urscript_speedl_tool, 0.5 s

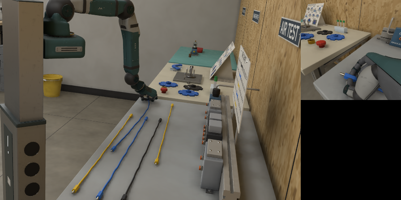R 38 583 1952, -7 80 59, 100 2 9, 0, tips 17 35 106, 19 57 107, 6 40 64. Base. Camera 582, 2 28 96, 100 -9 0

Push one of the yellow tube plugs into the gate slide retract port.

speedl(in_tool([0.000, 0.000, 0.000, 0.01, 0.00, 0.00]), a=5)
rq_move(217)
set_thumb([-0.002, -0.032, 0.008])
set_index([-0.004, 0.032, 0.007])
set_middle([0.000, 0.004, 0.014])
set_base([0.000, 0.000, 0.000])
